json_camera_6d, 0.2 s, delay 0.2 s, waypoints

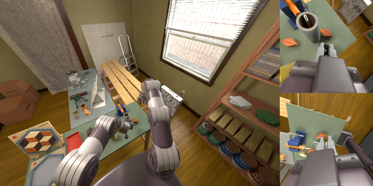R 45 102 952, 0 73 68, 85 36 -39, 13. L -89 288 895, 15 13 98, 97 16 -17, 18. Base. Camera 1809, 0 -73 -68
{"right": {"position": [0.045, 0.102, 0.952], "rotation": [0.530, -0.578, 0.620, 0.848, 0.362, -0.387], "gripper": 0.013}, "left": {"position": [-0.089, 0.288, 0.895], "rotation": [0.179, -0.978, 0.102, 0.972, 0.160, -0.171], "gripper": 0.018}, "base": [0.000, 0.000, 0.000]}

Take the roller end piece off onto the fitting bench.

{"right": {"position": [0.046, 0.102, 0.952], "rotation": [0.527, -0.578, 0.623, 0.850, 0.366, -0.379], "gripper": 0.000}, "left": {"position": [-0.086, 0.366, 0.956], "rotation": [0.180, -0.979, 0.099, 0.972, 0.161, -0.172], "gripper": 0.000}, "base": [0.001, -0.001, 0.000]}
